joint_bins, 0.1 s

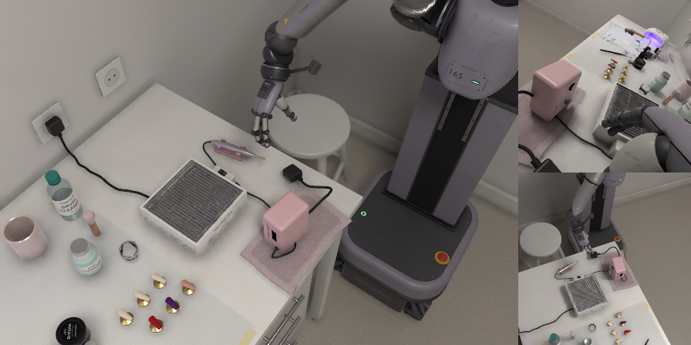R joints 144 -1 -41 124 -88 49 89, 417 -287 168, -6 37 -93, 98 -17 -13, 80, tips 12 -7 104, 20 86 105, 6 85 106, -8 34 55. Torso joints 728. Camera 1057 131 1029, -48 -36 -80, -59 81 -1

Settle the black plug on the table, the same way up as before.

129 128 127 127 126 129 130 255 128 128 128 128 128 128 128 128 128 128 128 128 128
